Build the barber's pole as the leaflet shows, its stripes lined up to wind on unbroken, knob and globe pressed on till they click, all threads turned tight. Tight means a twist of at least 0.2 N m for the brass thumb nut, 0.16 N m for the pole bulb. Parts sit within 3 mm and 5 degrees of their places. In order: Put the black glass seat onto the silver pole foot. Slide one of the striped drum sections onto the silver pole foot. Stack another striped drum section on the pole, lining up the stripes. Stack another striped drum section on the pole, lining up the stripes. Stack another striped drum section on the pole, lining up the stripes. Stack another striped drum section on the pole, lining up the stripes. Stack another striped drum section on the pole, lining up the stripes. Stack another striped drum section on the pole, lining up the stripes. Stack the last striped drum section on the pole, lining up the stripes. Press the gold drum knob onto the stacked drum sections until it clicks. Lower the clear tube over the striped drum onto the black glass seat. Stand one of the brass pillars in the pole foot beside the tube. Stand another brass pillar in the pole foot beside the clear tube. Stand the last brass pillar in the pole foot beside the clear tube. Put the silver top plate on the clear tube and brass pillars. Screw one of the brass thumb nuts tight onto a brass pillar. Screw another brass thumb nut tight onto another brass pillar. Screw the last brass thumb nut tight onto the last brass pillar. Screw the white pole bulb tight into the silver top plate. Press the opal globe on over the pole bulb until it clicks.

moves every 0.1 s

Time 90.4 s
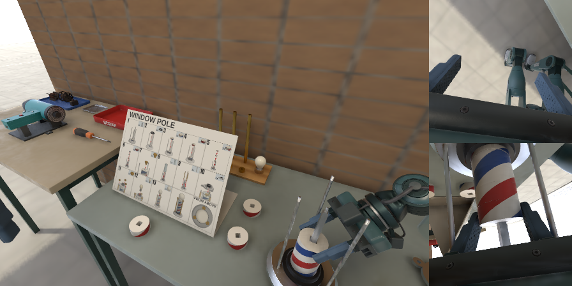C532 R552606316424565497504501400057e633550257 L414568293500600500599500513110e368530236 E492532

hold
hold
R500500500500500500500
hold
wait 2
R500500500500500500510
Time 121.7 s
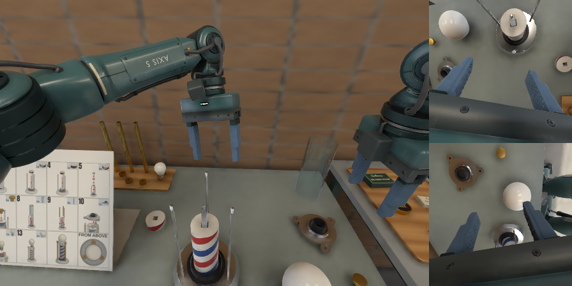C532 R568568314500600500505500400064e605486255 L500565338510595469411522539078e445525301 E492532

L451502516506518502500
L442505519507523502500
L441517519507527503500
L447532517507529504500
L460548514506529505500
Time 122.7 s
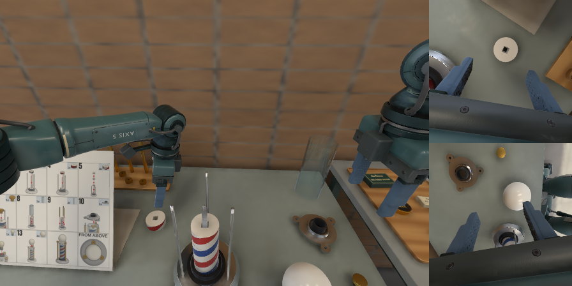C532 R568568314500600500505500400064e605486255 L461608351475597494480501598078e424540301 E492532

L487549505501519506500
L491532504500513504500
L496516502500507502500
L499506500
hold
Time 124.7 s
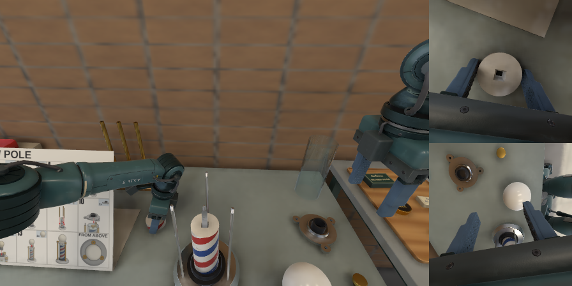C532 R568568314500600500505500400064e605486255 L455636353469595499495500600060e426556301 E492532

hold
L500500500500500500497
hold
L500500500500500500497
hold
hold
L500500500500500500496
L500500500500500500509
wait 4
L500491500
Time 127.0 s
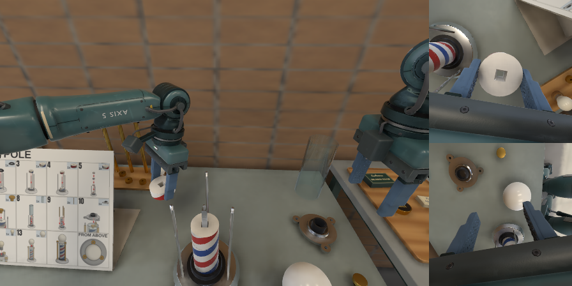C532 R568568314500600500505500400064e605486255 L470587339482597484432500573057e423531300 E492532

L521446482498473500500e509467494
L524448479497472500500e513463493
L528453476497471501500e514468493
L535469470497471502500
L540484465496472502500
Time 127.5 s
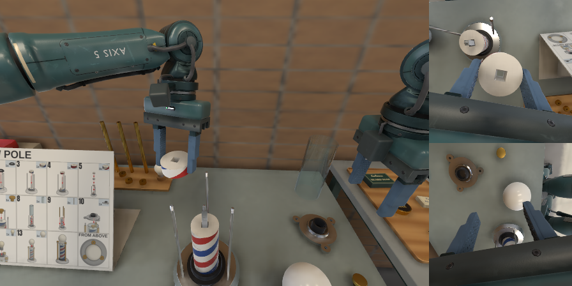C532 R568568314500600500505500400064e605486255 L484563327493596474405501530057e429516296 E492532

L535495469496478502500
L525498478497485501500
L513500488499492500500
L504500496500497500500
hold
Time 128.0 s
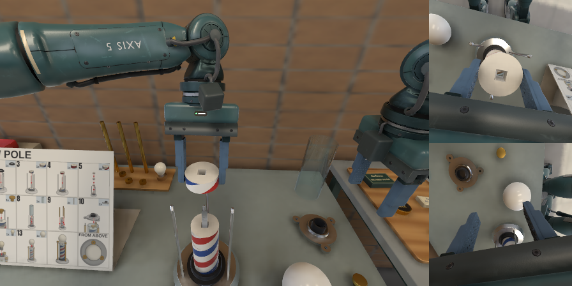C532 R568568314500600500505500400064e605486255 L496561317498595469400500506057e432514296 E492532

hold
L501513499500501500500
L502526498500502499500
L501537499
L500540500
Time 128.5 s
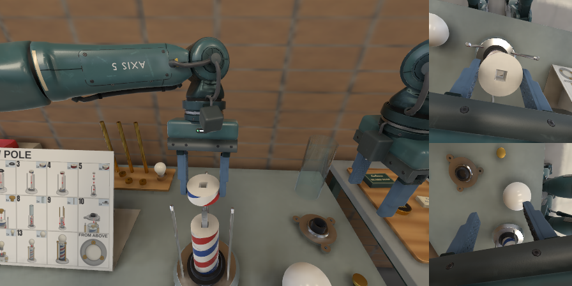C532 R568568314500600500505500400064e605486255 L496571316498595469400500508057e431518298 E492532

L500532499
L500522500
L500517500
L500518500
L499520500
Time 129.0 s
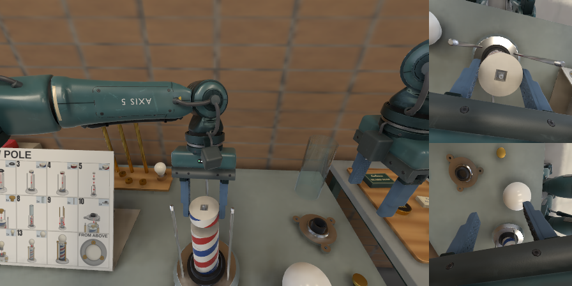C532 R568568314500600500505500400064e605486255 L496584316498595469400500508057e431524300 E492532

L499520500
L500515500
L500509500
hold
hold
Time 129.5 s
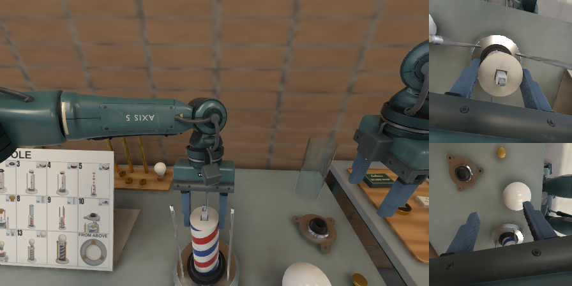C532 R568568314500600500505500400064e605486255 L496591316498595469400500508057e430528301 E492532

L500501500500500500510
L500501500500500500507
hold
hold
L500497500
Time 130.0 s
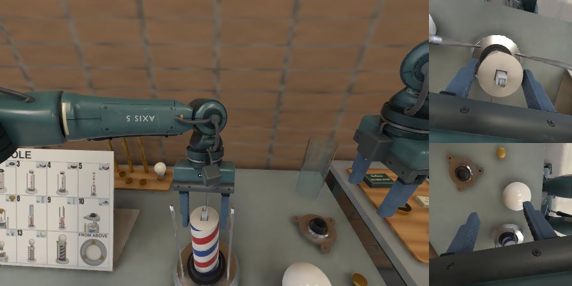C532 R568568314500600500505500400064e605486255 L496591316498595469400500508064e431528301 E492532

L500483500
L500467500
L500460500
L500459500e502478493
L500460500
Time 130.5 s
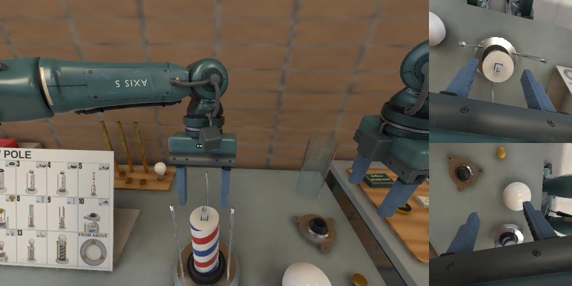C532 R568568314500600500505500400064e605486255 L496573316498595469400501508064e431520298 E492532

L501462500
L501477500
L500492500
hold
hold
L500501501503484504514
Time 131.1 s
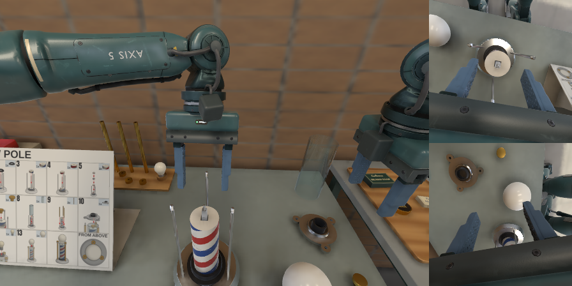C532 R568568314500600500505500400064e605486255 L496565316498595469400500508064e432515297 E492532

L500501502507469509500
L500500502508463510500
L500500502508462509500
L500501502507462508500
L500500502507465507500
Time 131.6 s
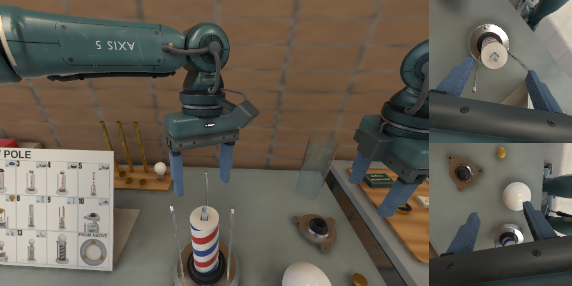C532 R568568314500600500505500400064e605486255 L496565317499598481416489447078e431507293 E492532

L500500501504477504500
hold
hold
hold
hold
R500496500e500496500 L500496500e501494499
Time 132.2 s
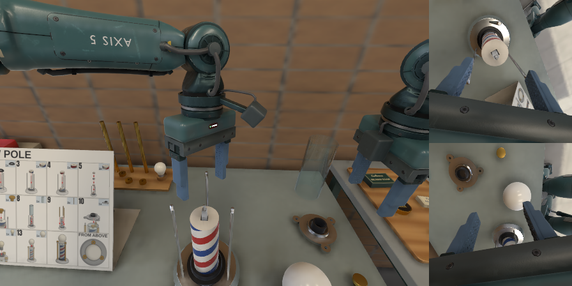C532 R568568314500600500505500400064e605486255 L496565317499599484429488431078e431505291 E492532

R500490500e500490500 L500490500e501487499
R500483500e500483500 L500483500501500500500e500481499
R500478500e500479499 L500478500e500479500
R500473500e500478498 L500473500e500477499
R500474500e500478498 L500474500e501477499
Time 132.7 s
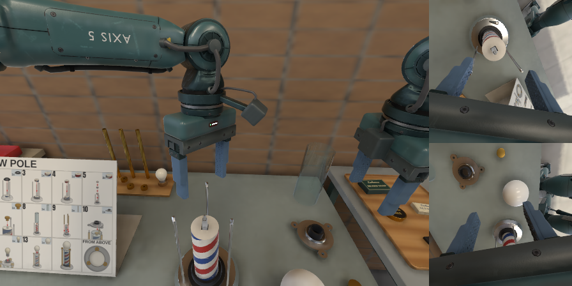C532 R568567314500600500505500400064e605486254 L496564317499599485429489430078e431504290 E492532

R500477500e500478499 L500477500e500478500
R500480500e500479500 L500480500e500479500
R500480500e500479500 L500480500e500479500
R500480500e500479500 L500480500e500480500
R500480500e500479501 L500480500e500480500
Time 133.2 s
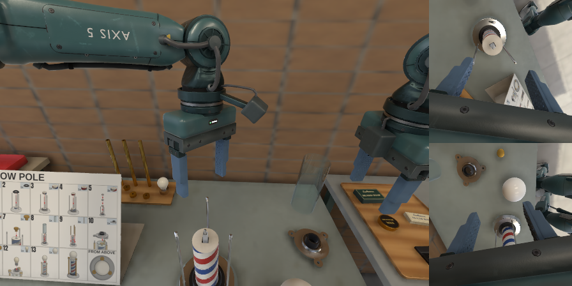C532 R568566313500600500505500400064e605486254 L496563317499599485429489431078e431503290 E492532

R500479501e500479501 L500479500e500479500
R500479500e500479501 L500479500e500479500
R500479500e500479500 L500479500e500479500
R500480500e500480500 L500480500e500480500
R500484500e500480502 L500484500e500481501
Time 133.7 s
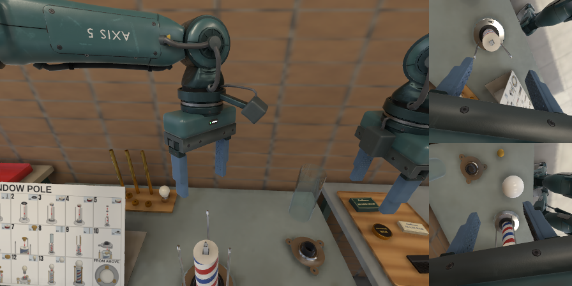C532 R568566314500600500505500400064e605486254 L496564317499599485429489430078e431503290 E492532

R500490500e500484503 L500490500e500485502
hold
hold
hold
L500499500
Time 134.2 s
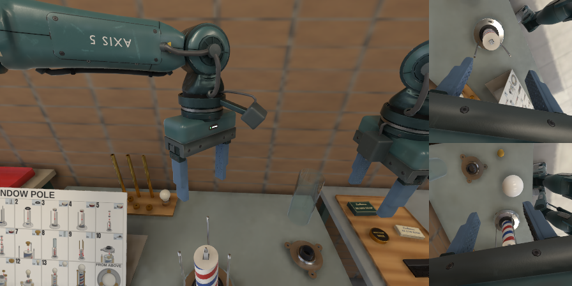C532 R568568314500600500505500400064e605486255 L496565317499599485429489430078e431504291 E492532

hold
hold
B498502496
B496505490
B494509484
B492512479
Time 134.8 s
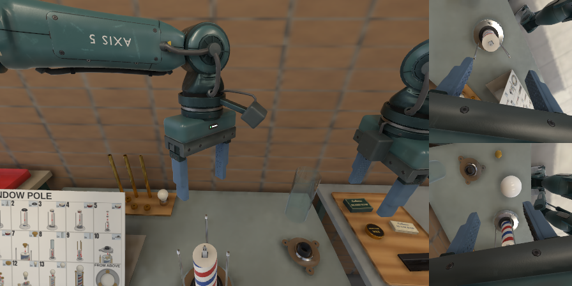C532 R568568314500600500505500400064e605486255 L496565317499599485429489430078e431504291 E492532

B490515473
B489518467
B487522462
B485524457
B483526453
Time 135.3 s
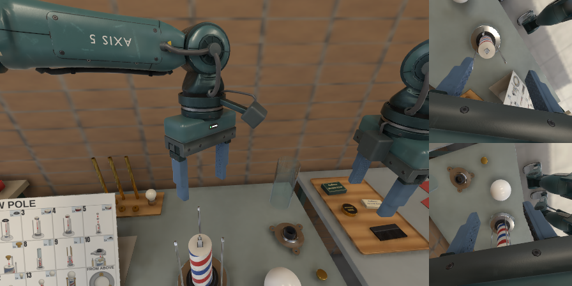C532 R568568314500600500505500400064e605486255 L496565317499599485429488431078e431504291 E492532

B482529448
B481532444
B479534440
B478535437
B478537434
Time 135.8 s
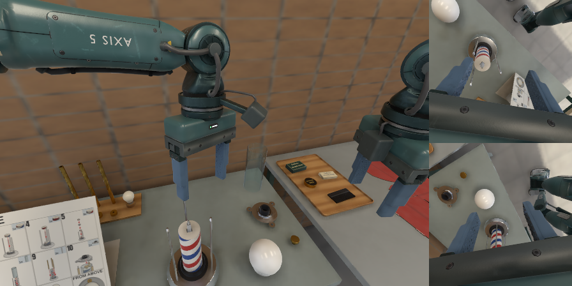C532 R568568314500600500505500400064e606486255 L496565317499599485429488431078e431504291 E492532

B477539432
B476540430
B476540428
B476541427
B475542426
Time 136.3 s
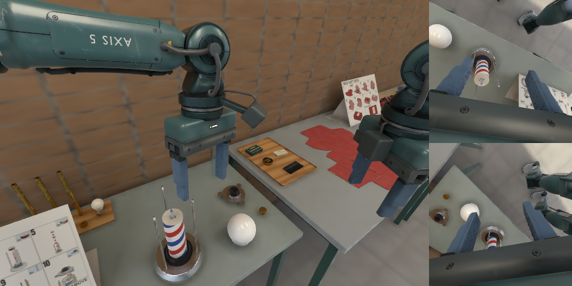C532 R568568314500600500505500400064e605486255 L496565317499599485429488430078e431504291 E492532

B475543425
B476542426
B476542426
B475541427
B476539430
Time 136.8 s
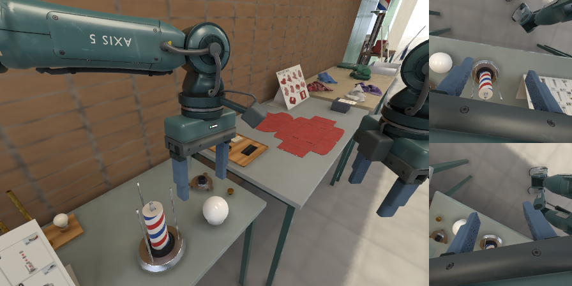C532 R568568314500600500505500400064e605486255 L496565317499599485429488431078e431504291 E492532

B477539431
B478538433
B478536436
B479534440
B480532443
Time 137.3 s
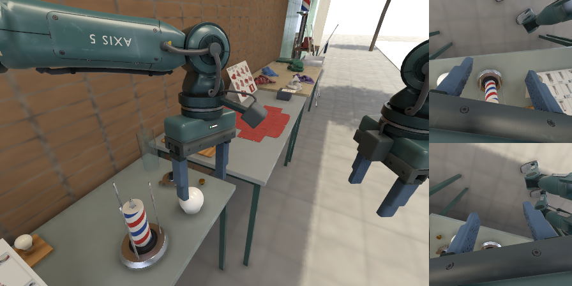C532 R568568314500600500505500400064e605486255 L496565317499599485429489430078e431504291 E492532

B482529448
B484526452
B485524457
B486521461
B488519466
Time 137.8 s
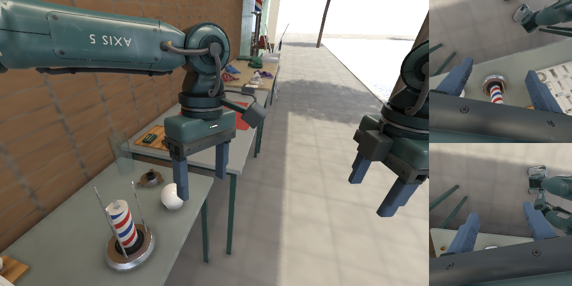C532 R568568314500600500505500400064e605486255 L496565317499599485429489431078e431504291 E492532

B490516472
B492512478
B494509484
B496506489
hold
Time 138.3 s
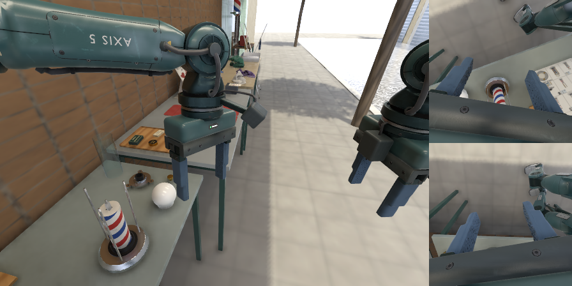C532 R568568314500600500505500400064e605486255 L496565317499599485429489430078e431504291 E492532

hold
hold
hold
hold
L486500493500498500500
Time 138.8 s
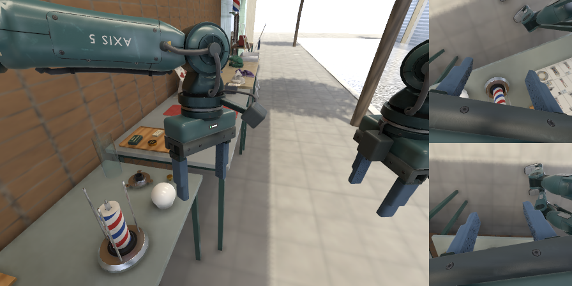C532 R568568314500600500505500400064e605486255 L496565317499599485429489430078e431504291 E492532

L471500486501496501500
L455499479501494501500
L446499474501492501500
L441500472501492501500
L440500471501492501500
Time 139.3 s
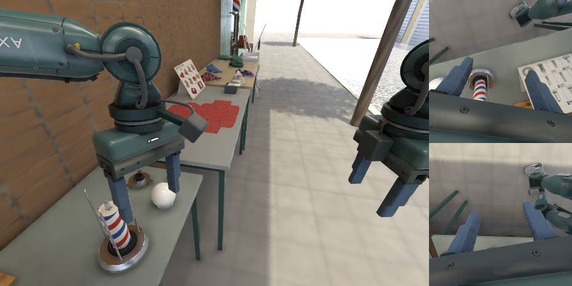C532 R568568314500600500505500400064e605486255 L473565306499599487438489423078e407502279 E492532

L440500471501491501500
L440500471501491502500
L440501471501492502500e453516449
L441503471501492501500e456523445
L440506472501491501500
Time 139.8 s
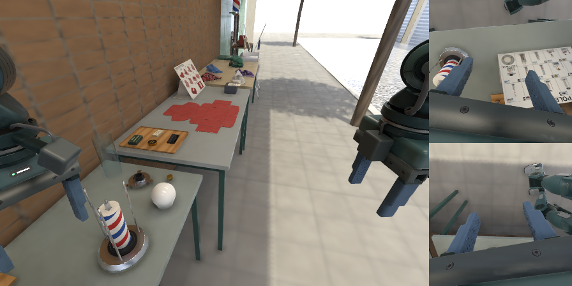C532 R568568314500600500505500400064e605486255 L442566291500599490451491414078e380510253 E492532

L440508472501491502500
L440511472501491502500
L440514472502491502500
L441517473502492502500
L444518474501492501500
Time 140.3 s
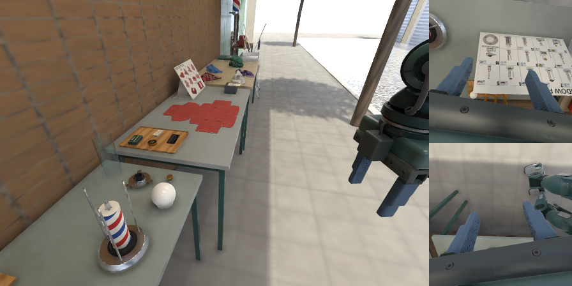C532 R568568314500600500505500400064e606486255 L410573277500600494466494406078e366539223 E492532

L455515479500493501500e503543459
L465512484500494501500e506521465
L470509487500495502500e506510469
L469509486501495502500e509510472
L460513482501494501500e512509464
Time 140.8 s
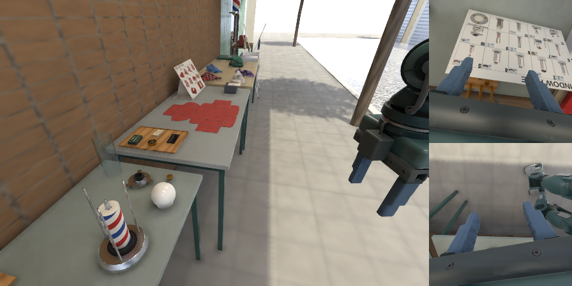C532 R568568314500600500505500400064e605486255 L391579267500600495476495403078e369553204 E492532

L450518477501493500500e517501455
L444520474501491501500e519491456
L442519473502491501500e519481462
L442520473502491501500e517475468
L442519473502491501500e512479479
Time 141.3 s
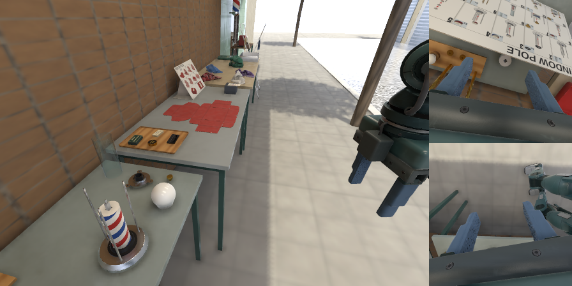C532 R568568314500600500505500400064e605486255 L363589254501600497491497400078e379548184 E492532

L442519474502491501500
L443519475502491501500
L454516479501493501500
L467512485501495501500
L484507493501497500500e498503502
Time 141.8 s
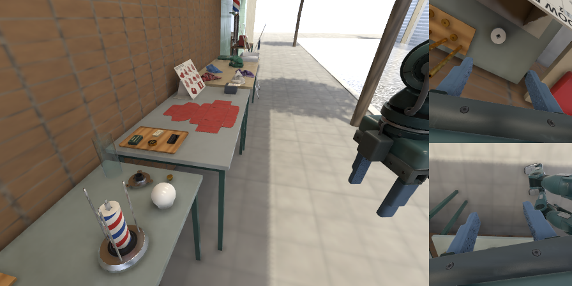C532 R568568314500600500505500400064e605486255 L337597242500600500505500400078e381544181 E492532

L494503498e499504501
hold
hold
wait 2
L501500501
hold
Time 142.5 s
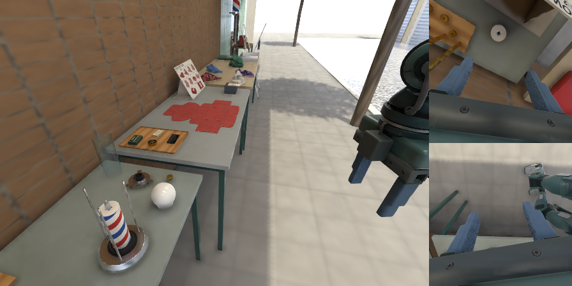C532 R568568314500600500505500400064e605486255 L336598241500600500506500400078e380545181 E492532

hold
hold
L499501501499503497500
L498503502499506493500
L497505503499508489500
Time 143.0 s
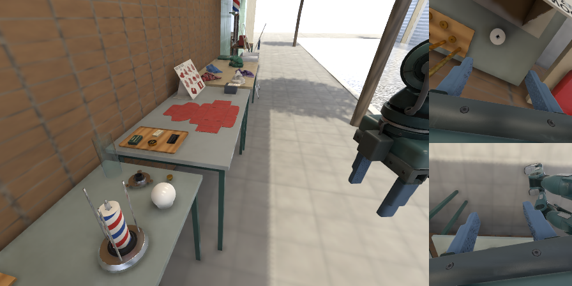C532 R568568314500600500505500400064e605486255 L335599242507600499500499400078e379545183 E492532

L496506502499510486500
L496508502499511485500
L497512502499511485500
L498524502499508490500
L498537501500504495500
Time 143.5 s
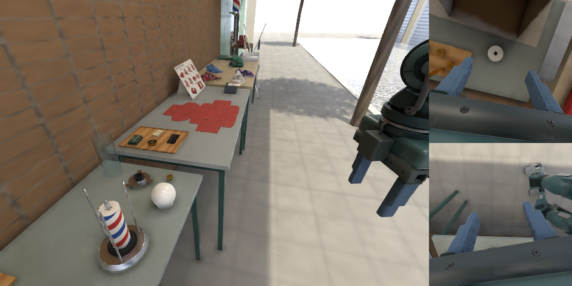C532 R568568314500600500505500400064e605486255 L334608243529595494483499401078e373545195 E492532

Re500500500 L499544500e496506510
L499545499
L500545500
L500545499
L500545500
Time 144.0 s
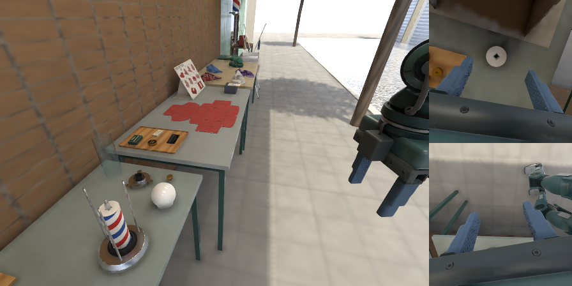C532 R568568314500600500505500400064e605486255 L334632243530595494482500402078e370547202 E492532

L499545500
L499545500
L499543499
L499534499
L499524500
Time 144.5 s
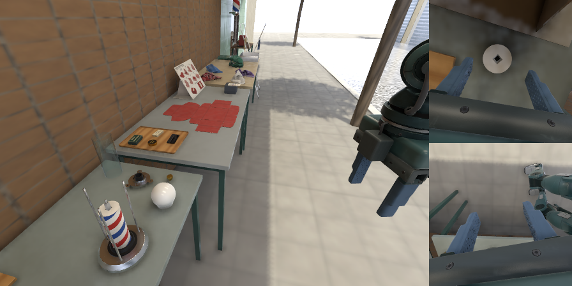C532 R568568314500600500505500400064e605486255 L333653243530595494482500402078e367550219 E492532

L500513500
hold
hold
hold
hold
L503513502500499500500
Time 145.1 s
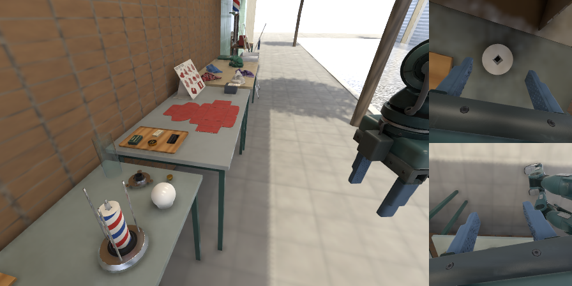C532 R568568314500600500505500400064e605486255 L333655243530595495482500402078e366551223 E492532

L506527502500498500497
L506530501499498500500e503521518
L504526500499499500497e504522511
L504523499e504522508
L504521500501500500497
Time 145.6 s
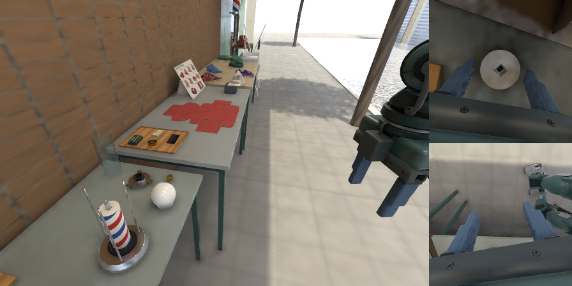C532 R568568314500600500505500400064e605486255 L336668244531595495485499401072e368561231 E492532

L502513499
hold
hold
L500499500499500500497
L500500500499500500496
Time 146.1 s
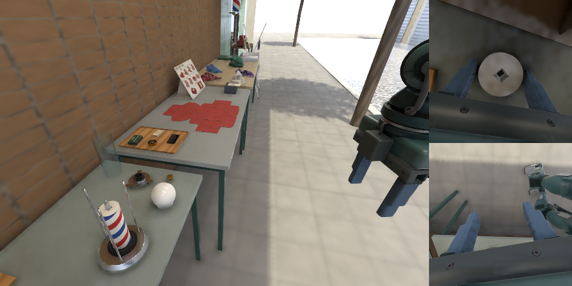C532 R568568314500600500505500400064e605486255 L336672244531595495485500401066e369564232 E492532

L500500500
L500500499500500500497
hold
L500500500500500500497
hold
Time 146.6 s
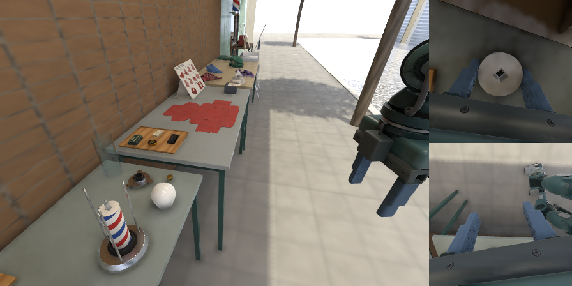C532 R568568314500600500505500400064e605486255 L336672243531595495485499401059e369564232 E492532

L500500500500500500497
hold
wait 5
L499500500
hold
hold
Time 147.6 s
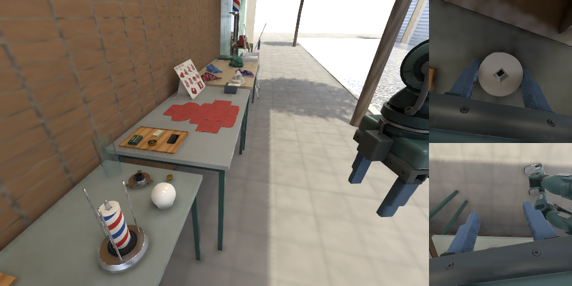C532 R568568314500600500505500400064e605486255 L336672243531595495485499401057e369564233 E492532

hold
L500489500
L500476500501501501500
L499458500502507502500
L500445500504514502500
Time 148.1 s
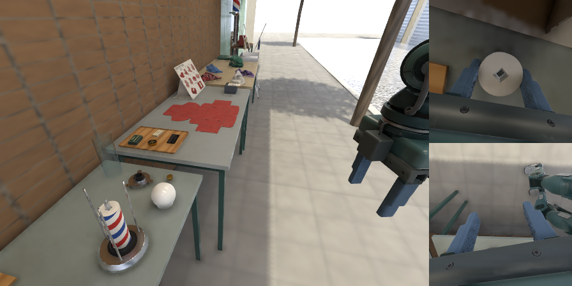C532 R568568314500600500505500400064e605486255 L336659243528596494478501402057e367554225 E492532

L500436500505519503500
Re500500500 L500434499505522503500e509471447
L499434499505523503500e511476458
L498433500504524504500e512480465
L500435503504524504500e512485471
